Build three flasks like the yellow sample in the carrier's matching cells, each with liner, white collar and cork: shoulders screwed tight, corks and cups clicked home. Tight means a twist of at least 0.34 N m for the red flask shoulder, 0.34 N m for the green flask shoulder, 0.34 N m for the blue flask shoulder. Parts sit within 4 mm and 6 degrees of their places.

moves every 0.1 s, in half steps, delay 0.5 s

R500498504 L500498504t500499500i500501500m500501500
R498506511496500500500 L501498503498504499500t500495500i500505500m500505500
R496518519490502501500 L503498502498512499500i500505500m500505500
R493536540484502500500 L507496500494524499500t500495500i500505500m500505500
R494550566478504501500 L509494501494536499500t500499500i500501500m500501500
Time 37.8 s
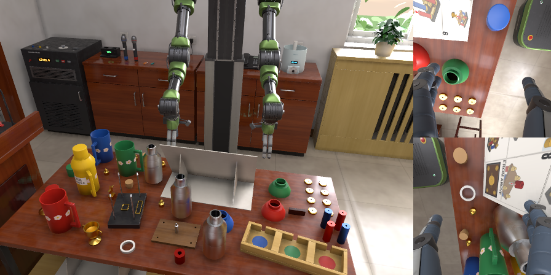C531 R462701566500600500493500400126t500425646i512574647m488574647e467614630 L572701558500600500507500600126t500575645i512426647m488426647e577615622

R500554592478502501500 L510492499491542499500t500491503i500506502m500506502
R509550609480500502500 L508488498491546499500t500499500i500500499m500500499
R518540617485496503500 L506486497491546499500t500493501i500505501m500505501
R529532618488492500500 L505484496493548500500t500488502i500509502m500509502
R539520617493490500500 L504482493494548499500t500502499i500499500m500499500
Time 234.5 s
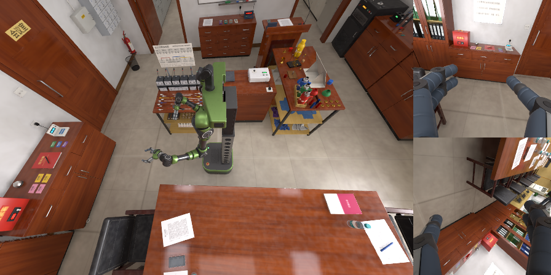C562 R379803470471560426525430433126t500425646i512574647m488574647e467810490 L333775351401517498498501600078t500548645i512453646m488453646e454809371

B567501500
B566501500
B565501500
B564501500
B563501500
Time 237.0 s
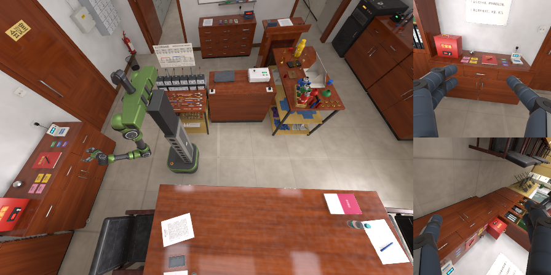C562 R238803476470560426525430433126t500425646i512574647m488574647e327810495 L192775358401517498499501600078t500548645i512453646m488453646e313809376

hold
B503501500
B507504500
B515508500
B523512500
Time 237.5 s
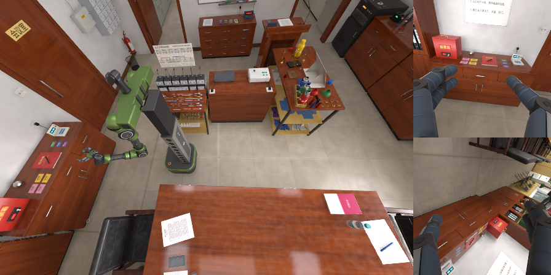C562 R230803476470560426525430433126t500425646i512574647m488574647e319810495 L183775358401517498498501600078t500548645i512453646m488453646e305809376

B531516500
B538519500
B544523499
B550526499
B554528500
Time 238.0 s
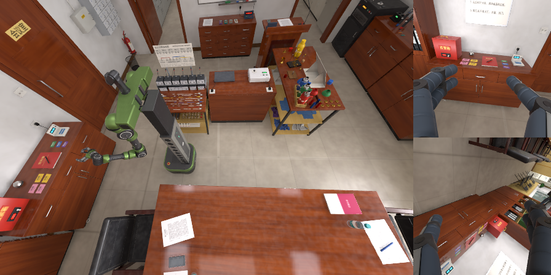C562 R227803475470560426525430433126t500425646i512574647m488574647e315810494 L181774357401516498498501600078t500548645i512453646m488453646e301809375

B558529500
B561531500
B564533500
B565534500
B565533499
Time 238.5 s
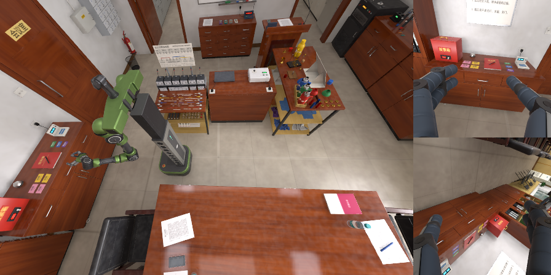C562 R206803466470560426525430433126t500425646i512574647m488574647e294810485 L159775348401516499499501600078t500548645i512453646m488453646e280809366

B564532500
B561532500
B558530500
B555528499
B551526500
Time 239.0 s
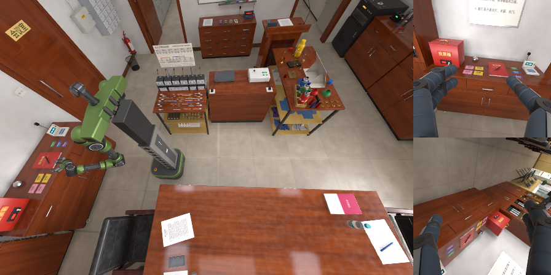C562 R173803452470560426525430433126t500425646i512574647m488574647e262810471 L127775334401517498499501600078t500548645i512453646m488453646e248809352

B545523500
B538520500
B532516500
B525513500
B517508500
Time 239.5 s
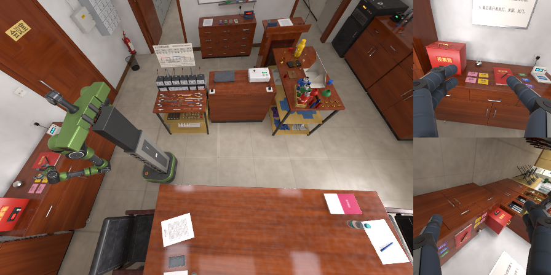C562 R142803438470560426525430433126t500425646i512574647m488574647e231810457 L095775320401517499499501600078t500548645i512453646m488453646e217809338

B508505500
hold
hold
hold
hold
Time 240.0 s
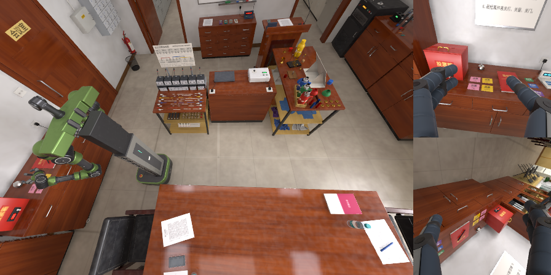C562 R122803429470560426525430433126t500425646i512574647m488574647e211810449 L075775311401517499499501600078t500548645i512453646m488453646e197809330

hold
hold
hold
hold
R504498501 L507500501
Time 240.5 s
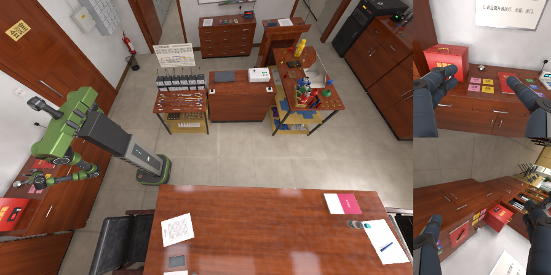C562 R121803428470560426525430433126t500425646i512574647m488574647e209810448 L074775310401516499499501600078t500548645i512453646m488453646e195809329

L512520497498504499500
L522546492495508496500
L535578484492512494500
L550600481489514494500
L562612479491516495500
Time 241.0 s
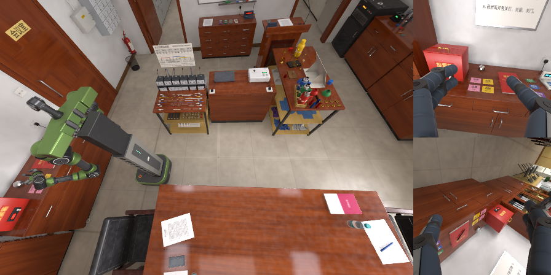C562 R120803428470560426525430433126t500425646i512574647m488574647e209810448 L073775310401517499499501600078t500548645i512453646m488453646e195809329

L570616481492518497500
L576614480496518499500
L580612481499516502500
L583610481500512503500
L586608483505510504500
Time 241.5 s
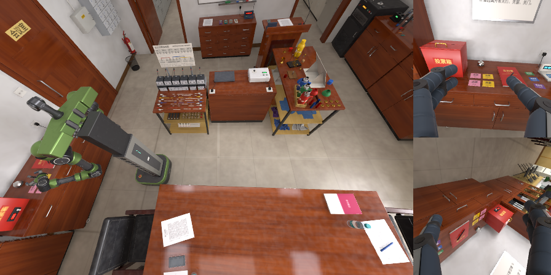C562 R120803428470560426525430433126t500425646i512574647m488574647e209810448 L078785308402519503504504600078t500548645i512453646m488453646e199809330

L589606483506506505500
L589606483508502506500
L590606482508498509500
L590604482508494509500
L589606480509488507500
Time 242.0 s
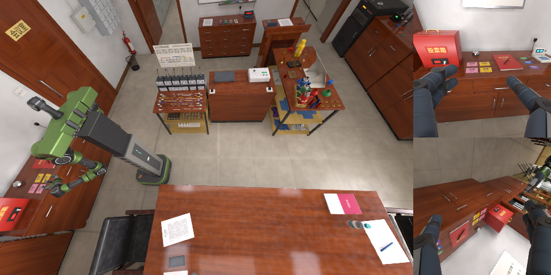C562 R120803428470560426525430433126t500425646i512574647m488574647e209810448 L093809304403519514516508598078t500548645i512453646m488453646e208810335

L587606479509484505500
L584610479510480500500
L580610479510478497500
L574612479508476493500
L572614480509474489500
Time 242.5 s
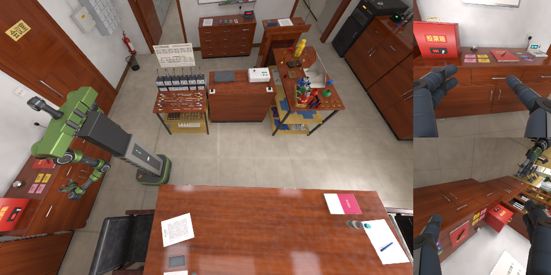C562 R120803428470560426525430433126t500425646i512574647m488574647e209810448 L111831300402513517517503598078t500548645i512453646m488453646e214810342

L569616480507474485500
L567618479509474482500
L566618480507474478500
L563618481507474475500
L563618483508476471500
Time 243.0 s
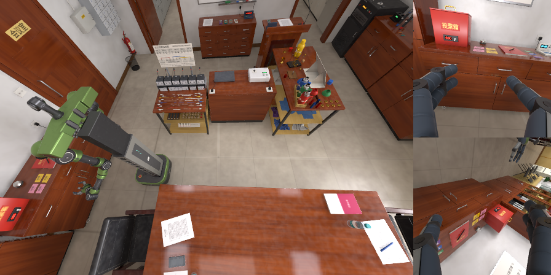C562 R120803428470560426525430433126t500425646i512574647m488574647e209810448 L127853296401511504504497600078t500548645i512453646m488453646e214809346

L565618485507478468500
L567616486507480465500
L571614487507480462500
L573612488508482461500
L577610489508484458500
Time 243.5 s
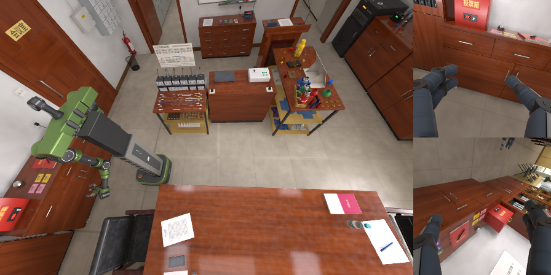C562 R120803428470560426525430433126t500425646i512574647m488574647e209810448 L141878291403523487485492599078t500548645i512453646m488453646e211810344

L581606490509486456500
L583600491507488455500
L575582492505490461500
L561560494505492468500
L538536497
